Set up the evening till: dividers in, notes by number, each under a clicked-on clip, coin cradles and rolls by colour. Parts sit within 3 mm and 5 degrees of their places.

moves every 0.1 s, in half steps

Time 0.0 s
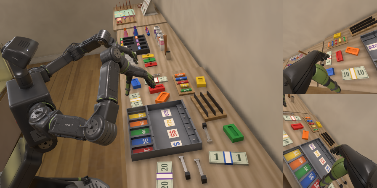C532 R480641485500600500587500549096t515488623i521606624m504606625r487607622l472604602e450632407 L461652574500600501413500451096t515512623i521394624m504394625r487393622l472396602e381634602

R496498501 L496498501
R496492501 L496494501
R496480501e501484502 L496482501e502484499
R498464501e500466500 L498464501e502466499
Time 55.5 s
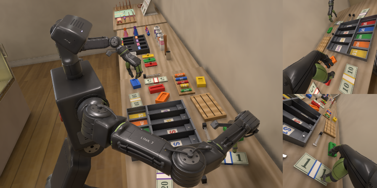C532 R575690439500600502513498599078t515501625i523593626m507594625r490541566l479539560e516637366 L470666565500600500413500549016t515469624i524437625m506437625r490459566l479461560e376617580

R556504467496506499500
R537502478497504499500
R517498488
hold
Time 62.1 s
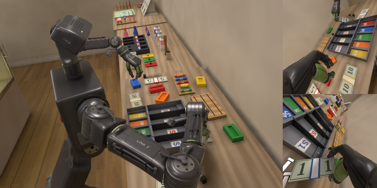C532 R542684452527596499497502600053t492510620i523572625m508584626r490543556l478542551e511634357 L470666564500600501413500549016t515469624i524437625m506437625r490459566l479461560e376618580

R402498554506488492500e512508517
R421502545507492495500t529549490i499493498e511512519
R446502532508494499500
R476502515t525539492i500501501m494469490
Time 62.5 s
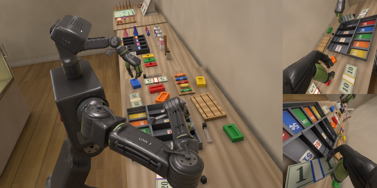C532 R524683461535594501488503599039t488519618i522558621m513589627r490543556l478542551e514635361 L470666565500600500413500549016t515469624i524437625m506437625r490459566l479461560e376617580

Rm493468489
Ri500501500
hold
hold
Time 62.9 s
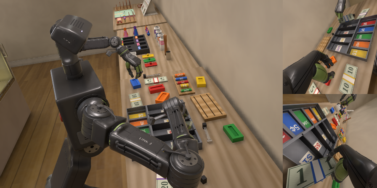C532 R524683462535594503487502599039t487520618i522559622m513589627r490543556l478542551e514635362 L470666564500600500413500549016t515469624i524437625m506437625r490459566l479461560e376618580

Rt525537493m493468490
hold
hold
R502508493
R505512483
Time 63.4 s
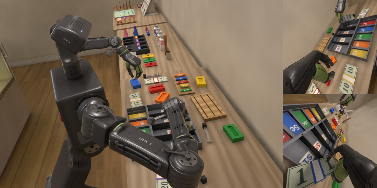C532 R524683462535594503487502599039t487520618i522559622m513589627r490543556l478542551e513635361 L470667565500600500413500549016t515469624i524437625m506437625r490459566l479461560e376617580

R509516478t523536493
R510514475
R513514476t518537491i500499500
R512512479t516536491
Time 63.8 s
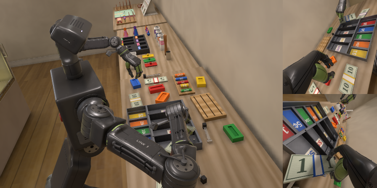C532 R526686457534594504488501599022t497531619i522559621m510577625r490543556l478542551e510635356 L470666565500600500413500549016t515469624i524437625m506437625r490459566l479461560e376617580

R507508485t521537484i499490497m496474491
Rt513517492i499485495m499486497
R501500497t508481511i502507504m500505506r500497510l501497509
Rt505481512i503510506m500502505
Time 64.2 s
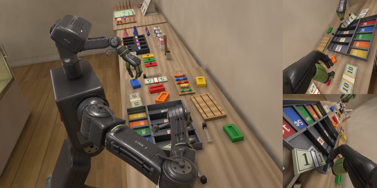C532 R527687455534594504488500599000t511552615i522551620m507561623r490542557l478541552e509635355 L470666565500600500413500549016t515469624i524437625m506437625r490459566l479461560e376618580

Rt504485509i502508505m499500503r500498509
Rt501497503i501499501m500496500
Rt500504501i500495500m500494500
Ri500495500m500495500
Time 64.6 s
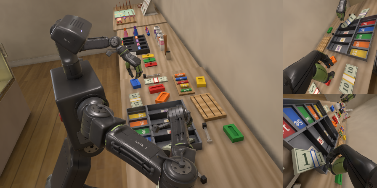C532 R527687455534594504489500599007t515538624i524559625m507560625r490540566l479539560e509635355 L470667565500600500413500549016t515469624i524437625m506437625r490459566l479461560e376618580

Ri500497500m500498500
R497498499499498503500t500483500i500514500m500513500
R496498499498494505500t500471500i500525500m500524500
R496498499494492506500t500462499i501533500m500533500
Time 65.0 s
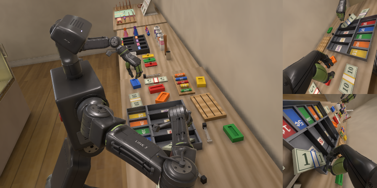C532 R527687455532595503487501599026t515527625i524568626m507569626r490540566l479539560e509635355 L470667565500600500413500549016t515469624i524437625m506437625r490459566l479461560e376618580

R494498500493490509500i500525500m500525500
R494496502491490512500t500485499
R492496501491490510500
R492496501491490510500
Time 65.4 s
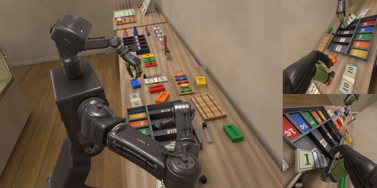C532 R525687456525597499479506598077t515501624i524592626m507593626r490540566l479539560e512634358 L470667565500600500413500549016t515469624i524437625m506437625r490459566l479461560e376618580

R494498500491490510500
R494498502491488510500
R492498503491488510500
R492496501491490510500
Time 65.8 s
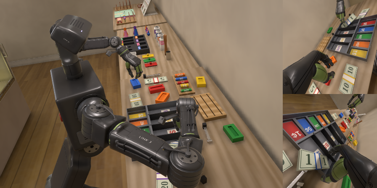C532 R524687456519598495471511595078t515500624i524593626m507594626r490540566l479539560e515634362 L470667565500600500413500549016t515469624i524437625m506437625r490459566l479461560e376617580

R492498501491490510500
R492498501490488508500
R494498500490488508500
R492496503490490508500
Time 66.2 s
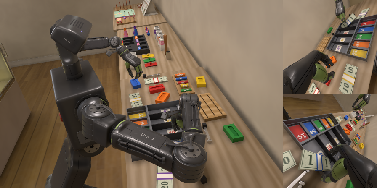C532 R522687457513598488461516591078t515500624i524593626m507594626r490540566l479539560e518633367 L470667565500600500413500549016t515469624i524437625m506437625r490459566l479461560e376617580

R492498503490490508500
R492498501490490508500
R492498501487490507500
R492498501487488507500
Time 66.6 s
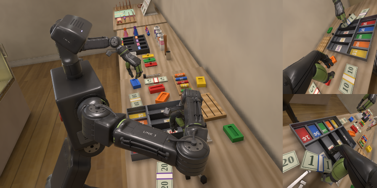C532 R521686457508598481453521586078t515500624i524593626m507594626r490540566l479539560e521633372 L470667565500600500413500549016t515469624i524437625m506437625r490459566l479461560e376617580

R492498503489488506500
R492498501489490506500
R492498501487490507500
R492498501487490507500
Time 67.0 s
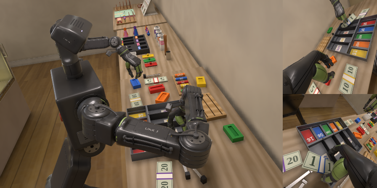C532 R519686457506596474446525580078t515500624i524593626m507594626r490540566l479539560e523633379 L470667565500600500413500549016t515469624i524437625m506437625r490459566l479461560e376617580

R492498503489488506500
R492498503489488504500
R492498501487490505500e511488530
R492498501487490505500e510492533
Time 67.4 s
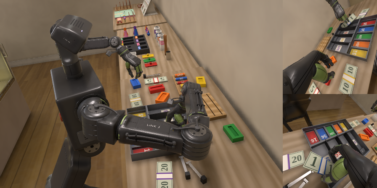C532 R518686458505594465438530573078t515500624i524593626m507594626r490540566l479539560e526632385 L470667565500600500413500549016t515469624i524437625m506437625r490459566l479461560e376617580

R492498501489490504500e508494529
R490500501489488504500e508500533
R492498501487488505500
R492498501489490504500
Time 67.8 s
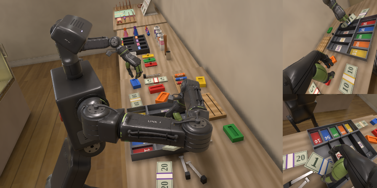C532 R516686458505590456430535563078t515500624i524593626m507594626r490540566l479539560e527632392 L470667565500600500413500549016t515469624i524437625m506437625r490459566l479461560e376618580

R494498500490492501500
R496498499494494500500
hold
R499498496500500500500
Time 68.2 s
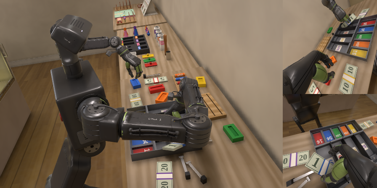C532 R515686459506587452427537558078t515500624i524593626m507594626r490540566l479539560e528631396 L470667565500600500413500549016t515469624i524437625m506437625r490459566l479461560e376618580

hold
hold
hold
R499510492
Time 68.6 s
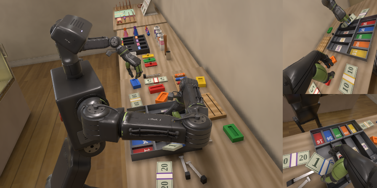C532 R515686458506587452427537558078t515500624i524593626m507594626r490540566l479539560e528631395 L470667565500600500413500549016t515469624i524437625m506437625r490459566l479461560e376618580

R501522485
R501530478
R502534476
R502532476
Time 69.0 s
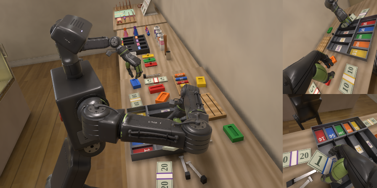C532 R516693454506587452428537558078t515500624i524593626m507594626r490540566l479539560e527634392 L470667565500600500413500549016t515469624i524437625m506437625r490459566l479461560e376618580

R501528478
R499522485500500500500
R500516487
R499508492
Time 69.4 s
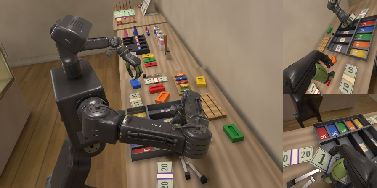C532 R516698452506587451428537558078t515500624i524593626m507594626r490540566l479539560e526637390 L470667565500600500413500549016t515469624i524437625m506437625r490459566l479461560e376618580

hold
hold
Rt500505500i500496500m500495500
hold
Rt500505500
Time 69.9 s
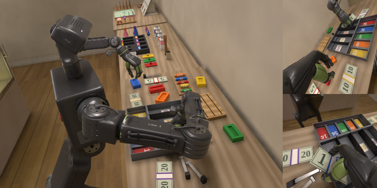C532 R516698452506587451427537558069t515505624i524589626m507589626r490540566l479539560e526637389 L470667565500600500413500549016t515469624i524437625m506437625r490459566l479461560e376618580

Rt500505500i500496500m500495500
Rt500505500m500495500
Rt500505500i500496500m500495500
Rt500499500i500496500m499500500
Rt500508500i499497500m500496499
Rt502528496i499488499m499487497r500500498l500500498
Rt504546489i498480498m500478495r500500497
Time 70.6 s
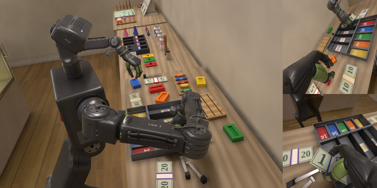C532 R516698452506587451427537558061t515510624i524585626m506585625r490540565l479539559e526637389 L470667565500600500413500549016t515469624i524437625m506437625r490459566l479461560e376618580

Rt505550485i498476496m499475493l501500497
Rt504550484i498473496m499473493r500500497
Rr500500497l501501497
Ri498473495r500500497
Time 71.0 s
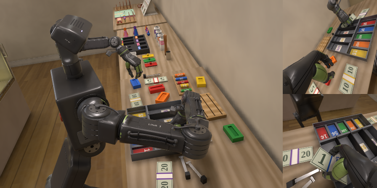C532 R516698452506587451427537558059t515511625i523585626m506585625r490540562l479540556e526637389 L470667565500600500413500549016t515469624i524437625m506437625r490459566l479461560e376618580

Rr500500497l500500498
R499496498r500500497l500500498
R499484498
R499472498503500501500t505550483r500501498l500501498
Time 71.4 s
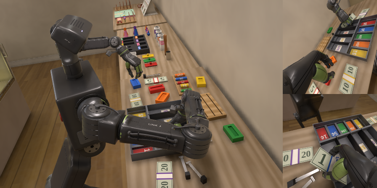C532 R516697452506587451427537558059t514510625i523585625m506585625r490540559l479540553e526636389 L470667565500600500413500549016t515469624i524437625m506437625r490459566l479461560e376618580

R499462496511500502500
R500456494518500502500e495480468
R502452493522502501500i499474496r499501499l500501499e492478460
R506456492522504503500
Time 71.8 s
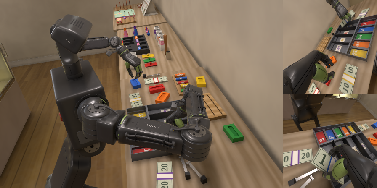C532 R516687451504593464427528563059t514510625i524585625m506585625r490541557l478541552e525633383 L470667565500600500413500549016t515469624i524437625m506437625r490459566l479461560e376617580

R521468486520510501500
R538482482517518500500r500501499
R552494479515524501500
R558502477513528500500
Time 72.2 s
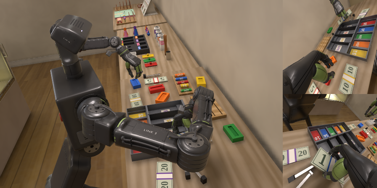C532 R525684449499597475437518576059t514510625i524584625m506585625r490542556l478542552e521632374 L470667565500600500413500549016t515469624i524437625m506437625r490459566l479461560e376617580

R559506475510530499500
R559506475510530499500
R558504477509528497500
R560504477509528495500
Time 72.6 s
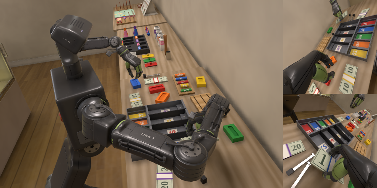C532 R538686444496598483456513589059t514510625i524584625m506585625r490542556l478542551e518633367 L470667565500600500413500549016t515469624i524437625m506437625r490459566l479461560e376617580

R558504477511530494500
R557506475511530496500
R557504475509528495500
R558504477509528495500e491498486
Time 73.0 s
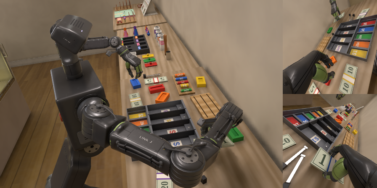C532 R551687440496600491477507597059t514510625i524584625m506585625r490542556l478542551e515634363 L470666565500600500413500549016t515469624i524437625m506437625r490459566l479461560e376617580

R558504477508530493500e494496489
R558508477508530493500e492500488
R550522480508526493500
R541538483506522494500
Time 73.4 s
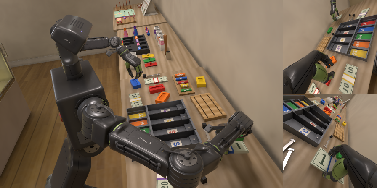C532 R562690436498600497496502600059t514510625i524584625m506585625r490542556l478542551e514634361 L470667565500600500413500549016t515469624i524437625m506437625r490459566l479461560e376617580

R524552489
R509560495501504497500
R499556498
R497544499
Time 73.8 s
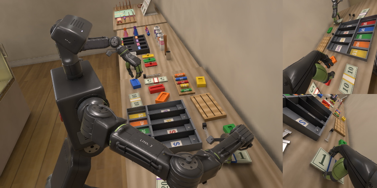C532 R566704435500600499502501600059t514510625i524584625m506585625r490542556l478542551e514639362 L470666565500600500413500549016t515469624i524437625m506437625r490459566l479461560e376617580

R497530499
R497520499t503539491i498480498m500480496r500501499
R497512499t501514499i499493500m500493499r500501500
Rt500499500i500501500m500501500r500499500
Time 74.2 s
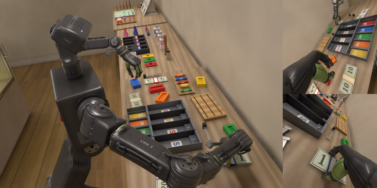C532 R566708435500600499502501600061t515509625i524585626m506585625r490543556l478542551e513642363 L470666565500600500413500549016t515469624i524437625m506437625r490459566l479461560e376617580

R499500498t500497500i500503500m500503500r500499500
Rt500496499i500505500m500505500
Rt500486498i500514499m500514500r500500503l500499501
Rt501489499i500516499m500514500r500499504l501498505
